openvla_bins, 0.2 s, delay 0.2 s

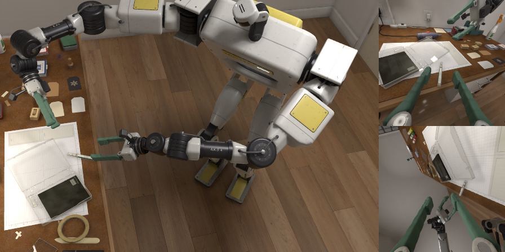R -502 -13 1554, 46 88 -9, -6 14 99, 50. L -336 87 1581, -92 9 37, 18 -75 63, 59. Camera 1386, 9 -63 -77

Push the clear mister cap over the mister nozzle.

128 128 128 128 128 128 102 134 125 122 128 128 128 122
